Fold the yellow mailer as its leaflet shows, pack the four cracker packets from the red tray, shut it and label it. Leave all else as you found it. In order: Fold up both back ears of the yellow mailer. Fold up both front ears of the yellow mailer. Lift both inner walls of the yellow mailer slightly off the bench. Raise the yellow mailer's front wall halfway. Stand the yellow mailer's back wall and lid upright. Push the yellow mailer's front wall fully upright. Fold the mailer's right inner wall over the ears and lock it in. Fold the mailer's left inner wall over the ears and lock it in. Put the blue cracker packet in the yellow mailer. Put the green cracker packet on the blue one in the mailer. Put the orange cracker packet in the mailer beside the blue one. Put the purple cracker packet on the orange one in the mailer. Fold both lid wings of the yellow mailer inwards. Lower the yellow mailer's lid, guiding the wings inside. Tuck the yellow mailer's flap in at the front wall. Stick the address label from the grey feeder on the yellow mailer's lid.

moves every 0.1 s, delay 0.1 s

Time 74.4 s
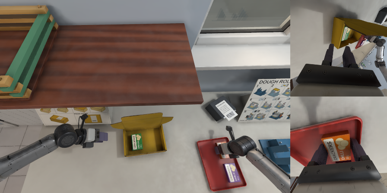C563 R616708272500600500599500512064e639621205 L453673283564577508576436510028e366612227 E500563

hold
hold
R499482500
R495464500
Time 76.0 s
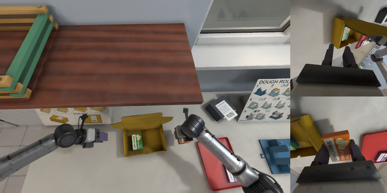C563 R549683289500600500599500513057e610644230 L453673283564577508576436510028e366612227 E500563

R432501494
R438503494
R449509495
R462515496
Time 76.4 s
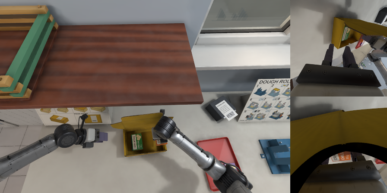C563 R521684287500600500599500513057e587652237 L453673283564577508576436510028e366612227 E500563

R480511497
hold
R501500500
hold
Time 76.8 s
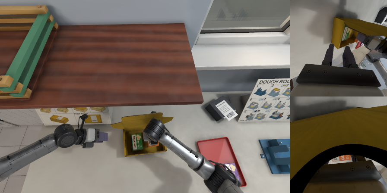C563 R513688286500600500599500513057e578653238 L453673283564577508576436510028e366612227 E500563

R500504500
R500521500
R500539499
R500540499
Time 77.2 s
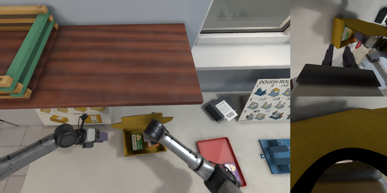C563 R513694286500600500599500513057e578654237 L453673283564577508576436510028e366612227 E500563

R500531500500501500500e498501498
R500521501
R500513500500500500515
R499506499
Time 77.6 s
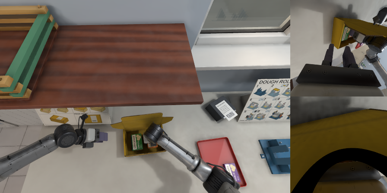C563 R513707286500600500599500512057e577654235 L453673283564577508576436510028e366612227 E500563

hold
hold
hold
hold
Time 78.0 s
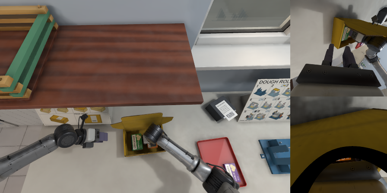C563 R513708286500600500599500513072e577655235 L453673283564577508576436510028e366612227 E500563

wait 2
R500480500
R503460499
R515450501
R531451502
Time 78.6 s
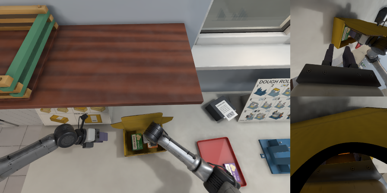C563 R513699285500600500599500513072e578654235 L453673283564577508576436510028e366612227 E500563

R549466504
R562484505500500500503
R569495505
R571499503e556479485
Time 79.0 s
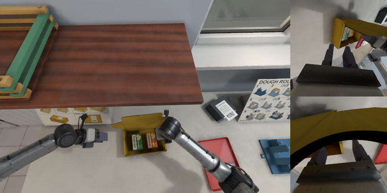C563 R533684287499600500599500513072e594650234 L453673283564577508576436510028e366612227 E500563

R570500495500501499500
R567500483
R565501468500501500500
R565502458
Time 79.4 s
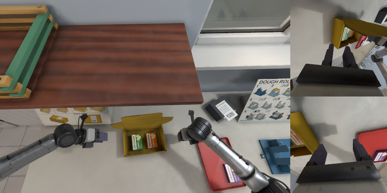C563 R563684284500600500599500512075e618640224 L453672283564577508576436510028e366612227 E500563

R564503451499501500500
R562503448499502499500
R557504448500502499500
R552504453
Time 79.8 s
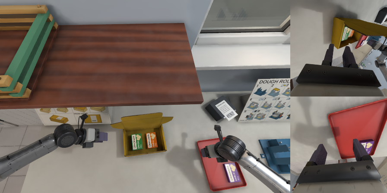C563 R591685264500600500600500510075e641617203 L453672283564577508576436510028e366612227 E500563

R546505463500501500500
R540508473
R533520482
R526529489
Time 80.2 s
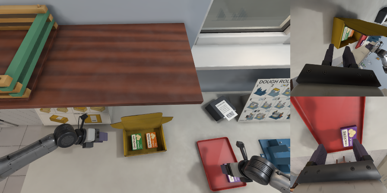C563 R612687247500600500600500508075e653589199 L453672283564577508576436510028e366612227 E500563

R514521494
R504507498
hold
hold
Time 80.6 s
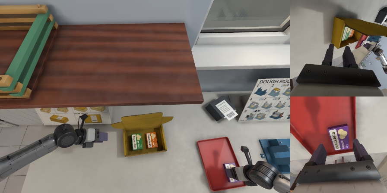C563 R619695244500600500600500508075e653591198 L453672283564577508576436510028e366612227 E500563

hold
hold
R501512501
R502524501
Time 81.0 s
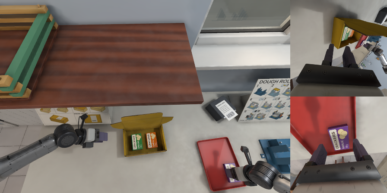C563 R619695244500600500600500508075e653591198 L453672283564577508576436510028e366612227 E500563

R501528501
R501525501
R501515501
hold
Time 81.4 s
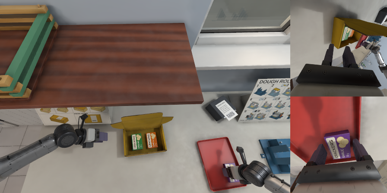C563 R620706245500600500600500508075e648603194 L453672283564577508576436510028e366612227 E500563

R501500500
R501500500500500500480
R500500500
hold
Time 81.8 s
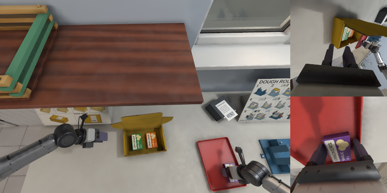C563 R620707245500600500600500508075e648604194 L453672283564577508576436510028e366612227 E500563

hold
hold
hold
hold
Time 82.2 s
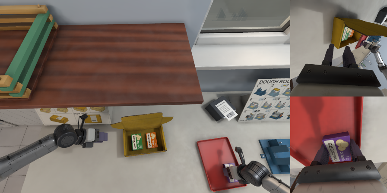C563 R620707245500600500600500508058e648604194 L453672283564577508576436510028e366612227 E500563

hold
R500500500500500500497
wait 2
R498480500
R494461502
R478453509
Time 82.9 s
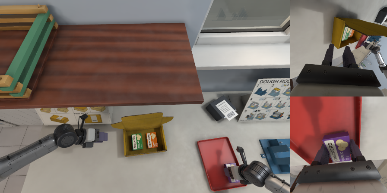C563 R619702245500600500600500508056e649601194 L453672283564577508576436510028e366612227 E500563

R457457515500499500500
R443470524
R439484532500499501500
R439491544
